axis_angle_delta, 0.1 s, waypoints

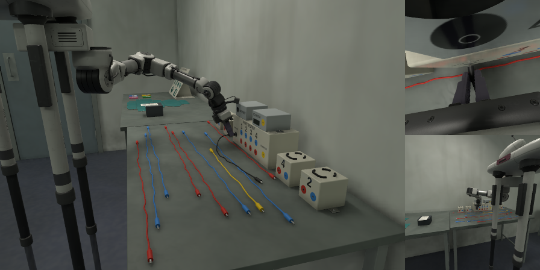R 793 86 874, 41 0 -91, 0 -100 0, 10. Base. Camera 349 -1072 1239, 25 92 -29, 97 -26 -1

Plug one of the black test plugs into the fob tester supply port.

position: 1.0 -0.1 0.0; rotation: -0.02 -0.99 -0.12 0.5; gripper: 0.0
base: 0.0 0.0 0.0
